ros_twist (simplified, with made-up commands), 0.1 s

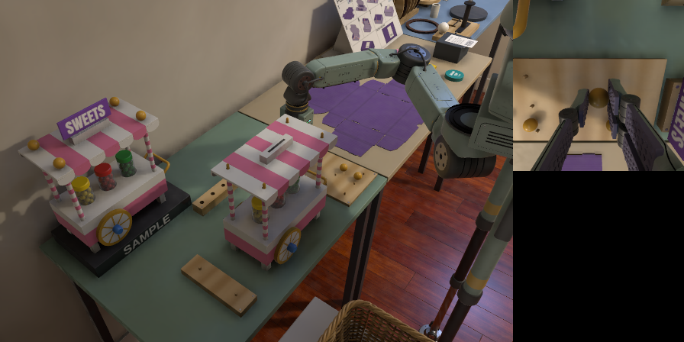R 676 -12 87, 0 0 -100, 98 -18 0, 22. Base. Camera 237 963 936, 38 -65 -66, -87 -49 -3

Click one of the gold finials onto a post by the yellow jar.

twist: {linear: {x: 0.054, y: 0.072, z: 0.257}, angular: {x: 0.00, y: -0.01, z: 0.10}}
gripper: {position: 0.000}
cmd_vel: {linear: {x: 0.000, y: 0.000}, angular: {z: 0.00}}
